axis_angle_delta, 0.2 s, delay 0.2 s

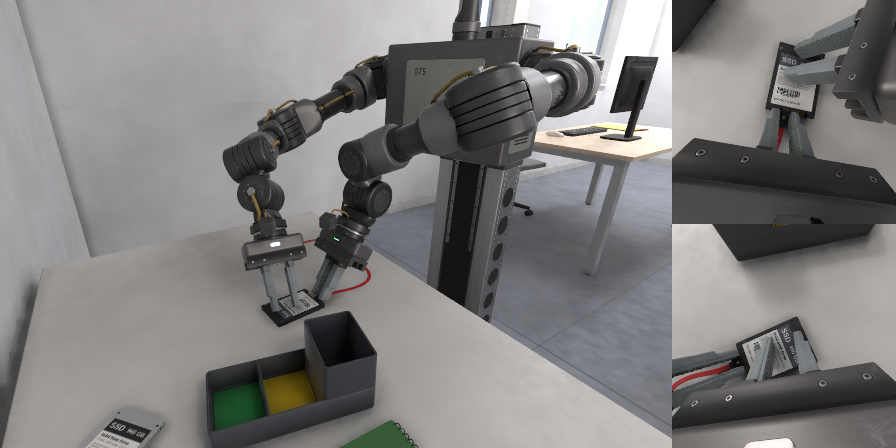R 646 58 752, 16 54 -82, 96 -28 0, 28. L 567 69 747, 54 -4 -84, -7 -100 0, 14. Camera 951 549 1149, -61 -69 -39, -75 66 0

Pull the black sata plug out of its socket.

right position: 0.0 -0.2 -1.6; rotation: -0.92 0.38 -0.09 1.4; gripper: 2.8
left position: -2.1 0.3 -0.1; rotation: 0.35 0.94 0.00 0.8; gripper: 0.0
